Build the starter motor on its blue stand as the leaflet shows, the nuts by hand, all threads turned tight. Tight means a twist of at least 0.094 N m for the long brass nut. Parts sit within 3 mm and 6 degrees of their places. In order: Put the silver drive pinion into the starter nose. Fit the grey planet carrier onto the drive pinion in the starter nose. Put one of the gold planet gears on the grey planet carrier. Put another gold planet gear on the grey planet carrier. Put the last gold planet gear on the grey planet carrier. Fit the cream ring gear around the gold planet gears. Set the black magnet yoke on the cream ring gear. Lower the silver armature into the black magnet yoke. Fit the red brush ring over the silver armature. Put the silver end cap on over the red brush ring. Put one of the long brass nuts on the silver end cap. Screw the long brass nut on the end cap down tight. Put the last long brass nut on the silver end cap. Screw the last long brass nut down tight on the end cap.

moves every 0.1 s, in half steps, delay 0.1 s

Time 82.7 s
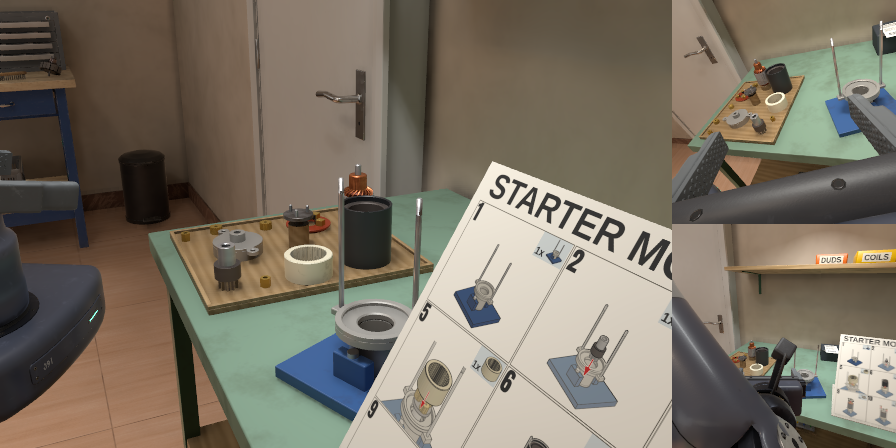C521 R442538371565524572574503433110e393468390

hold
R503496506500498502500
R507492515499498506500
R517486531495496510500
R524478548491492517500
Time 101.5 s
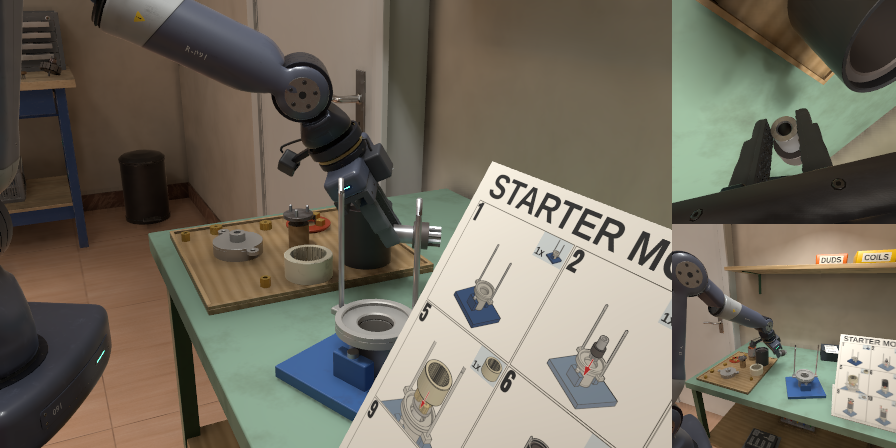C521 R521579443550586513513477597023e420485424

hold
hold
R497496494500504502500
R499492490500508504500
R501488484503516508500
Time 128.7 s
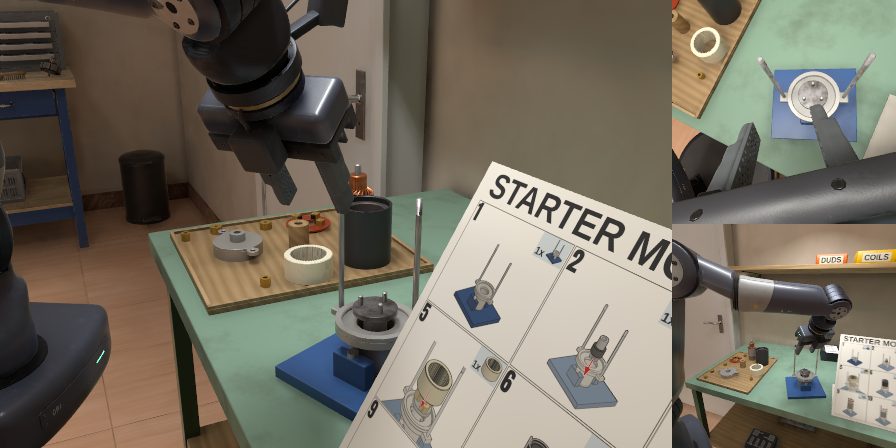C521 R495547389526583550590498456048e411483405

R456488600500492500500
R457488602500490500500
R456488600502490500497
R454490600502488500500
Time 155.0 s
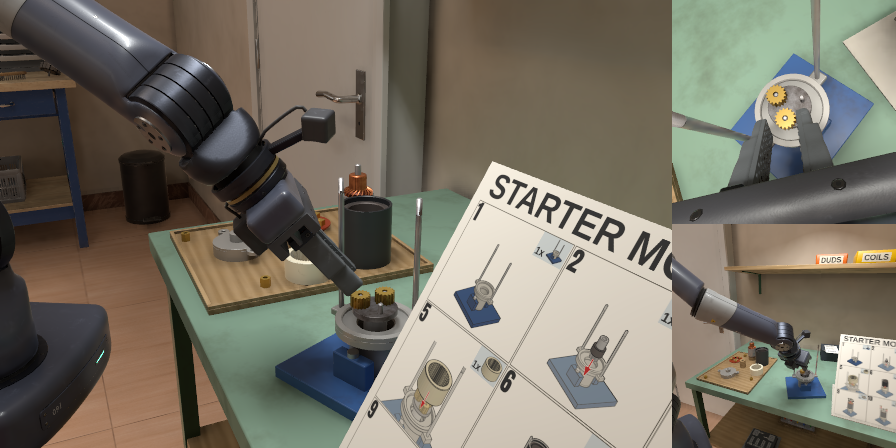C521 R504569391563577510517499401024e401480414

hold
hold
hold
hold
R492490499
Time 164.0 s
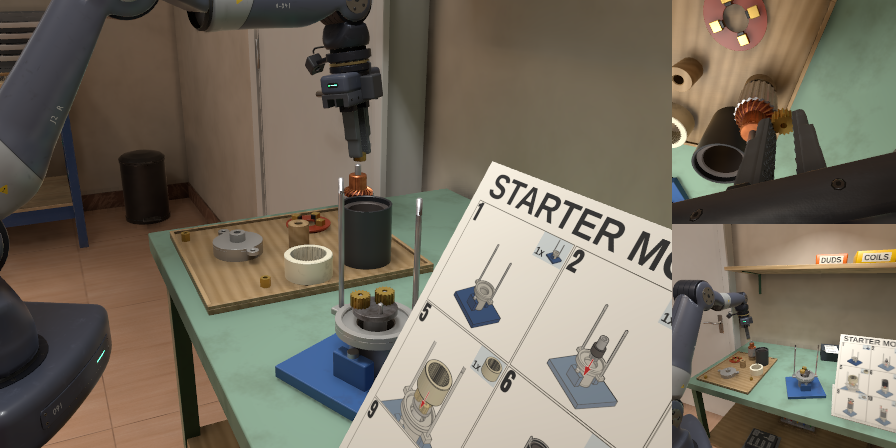C521 R512564494513599493551499586018e435499452

R531454419500516500500
R520468410500516500500
R509484401500516500500
R499498396498518500500
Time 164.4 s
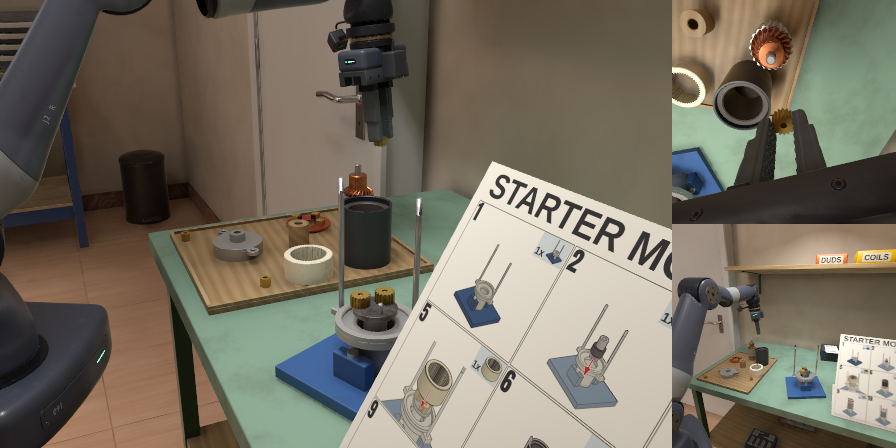C521 R518555476511599492561499579018e437497444

R493504392498518498500
R490506390500518500500
R491506392500520500500
R490508390500522500500
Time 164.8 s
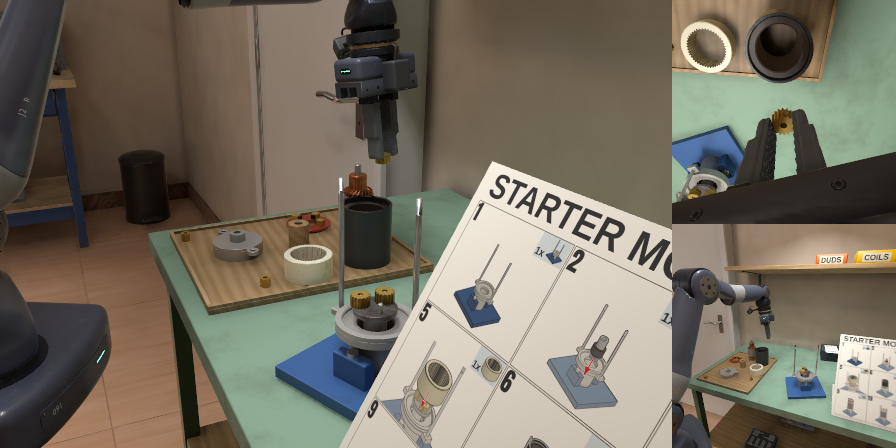C521 R517556450510599490573499569018e431491432

R490508390500520500500
R490508388498520500500
R490506390498522500500
R491506392500524500500
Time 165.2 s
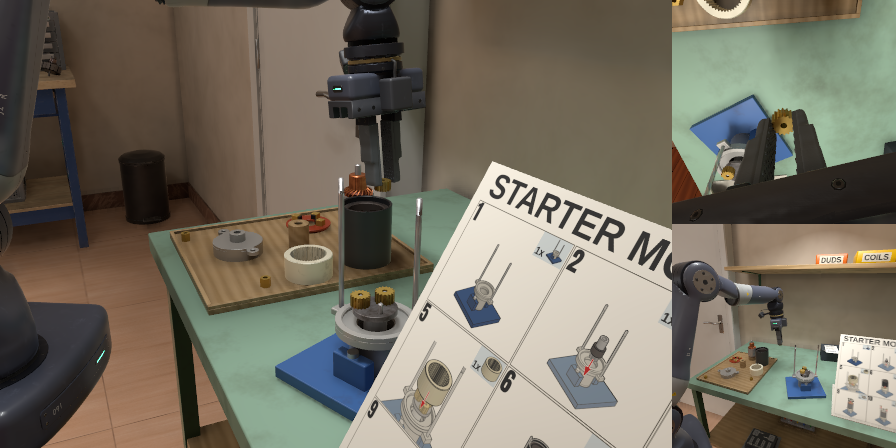C521 R515558427508599489583500556018e428488424

R491508392500522500500
R491508392498522500500
R490508390498522500500
R491508396500522500500
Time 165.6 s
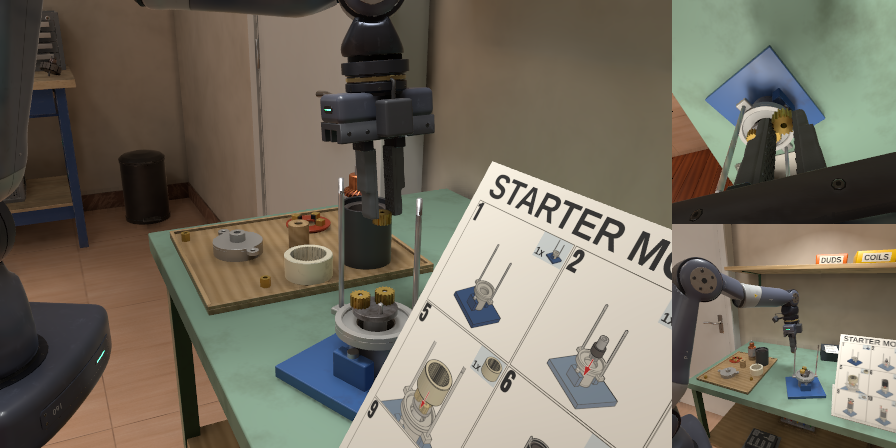C521 R514560403506599487591500541018e428488417

R492516408500518498500
R494526428498514498500
R496534454498510500500
R498536476
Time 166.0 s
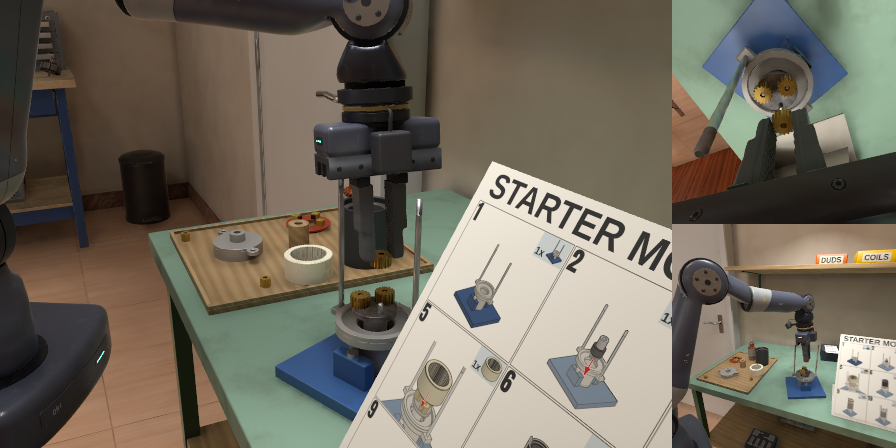C521 R513565388505599486595499531018e429489412

R497528490500502500500
R498518498
R498510500
hold
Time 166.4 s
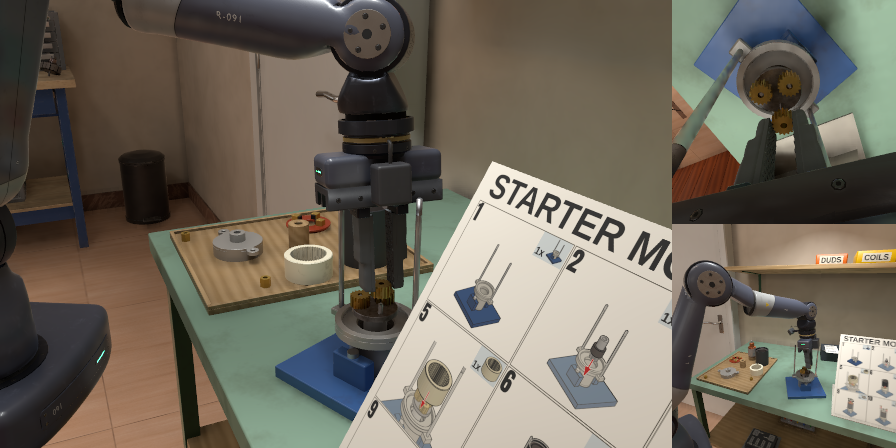C521 R513571386505599486595500530018e431490410

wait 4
R498498502
hold
hold
hold
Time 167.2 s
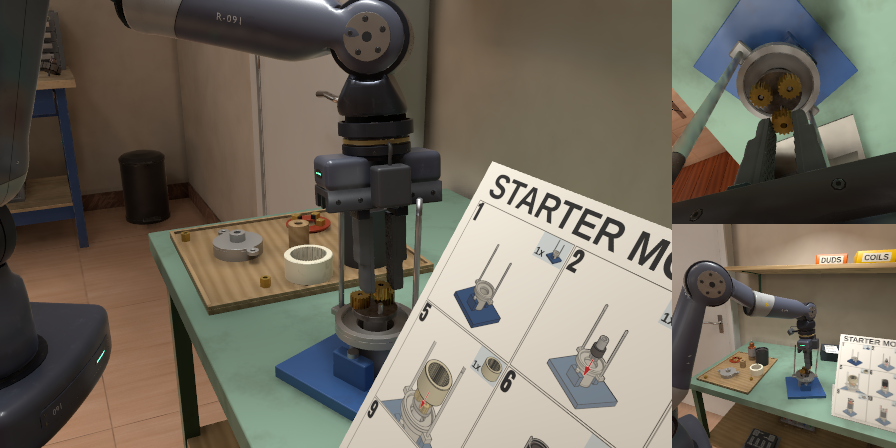C521 R513571386505599486595500530018e431490411

R498500498
R498504498
R498508498
R498510500
R500510500
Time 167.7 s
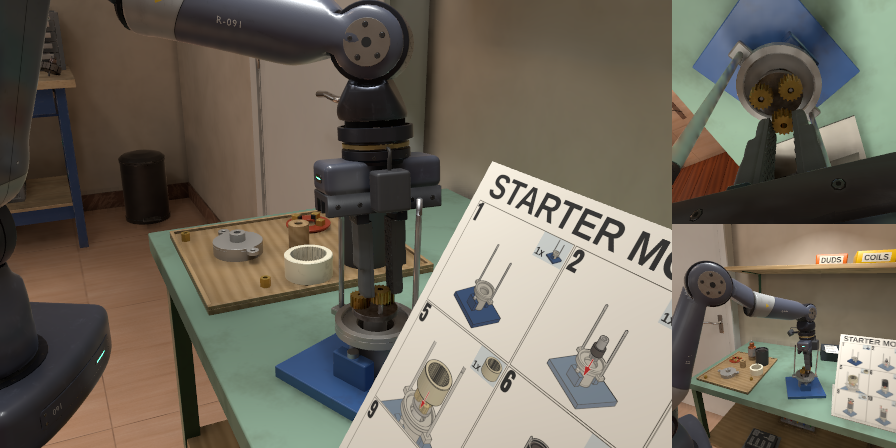C521 R513572386505599486595500530018e431490410

R500510500
R498510500
R498510500
R498510500
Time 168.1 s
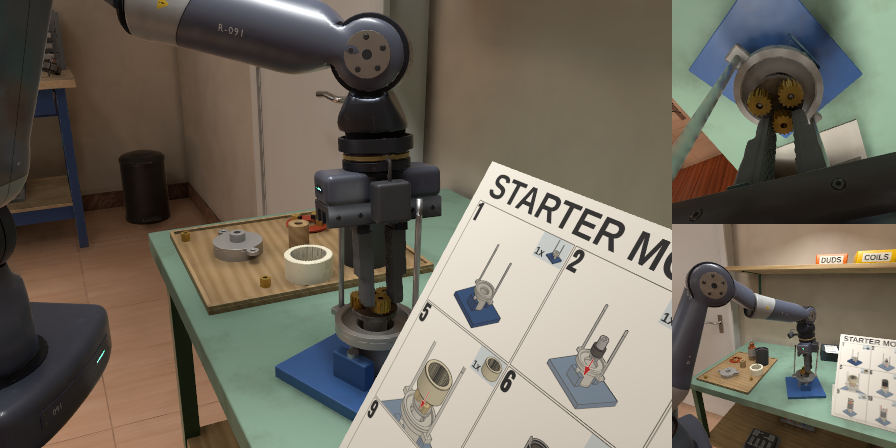C521 R513575386505599486595500530018e432491410

R498508500
R498498500
hold
hold
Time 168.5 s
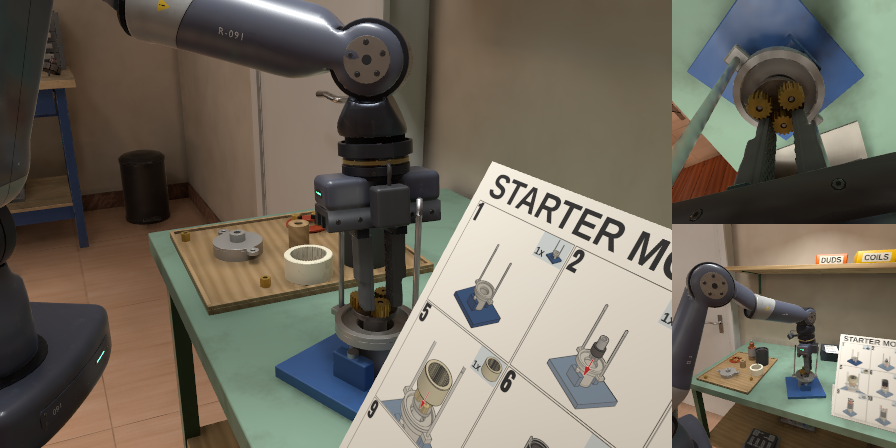C521 R513575386505599486595500530018e432491410

hold
hold
hold
R498498498500500500510
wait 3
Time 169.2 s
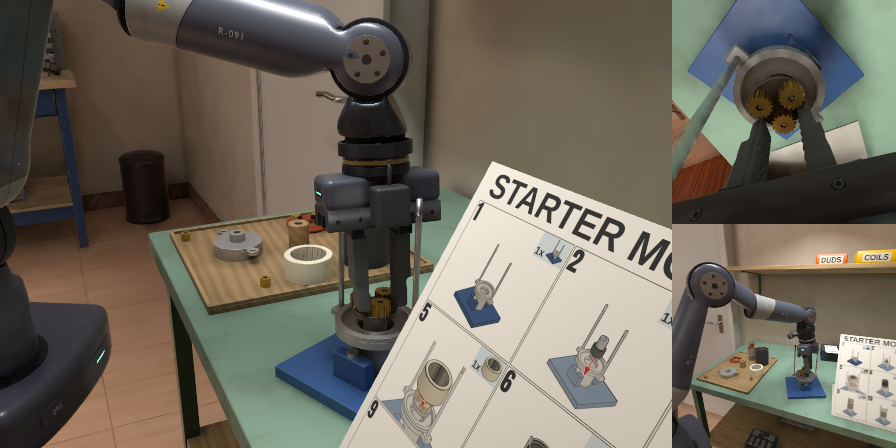C521 R513575386505599486595500530028e432491410

hold
R498494500
R498486500
R498476500
R498468500
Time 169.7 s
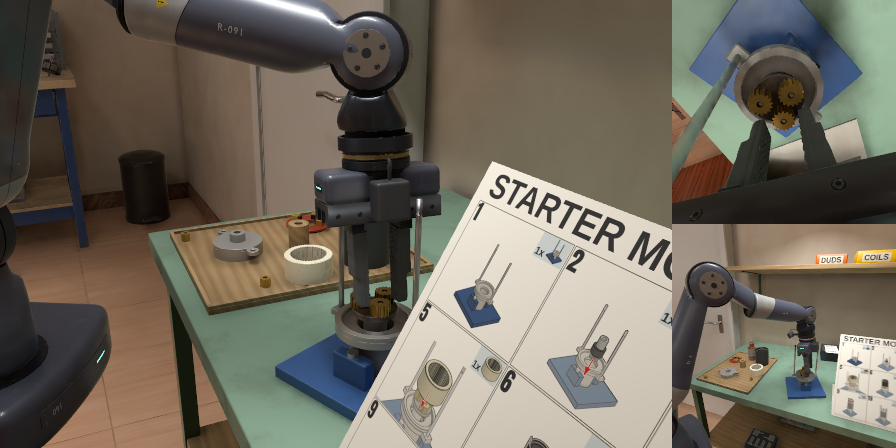C521 R513573386505599486595500530028e431490410

R500470500
R498478500
R498490500
hold
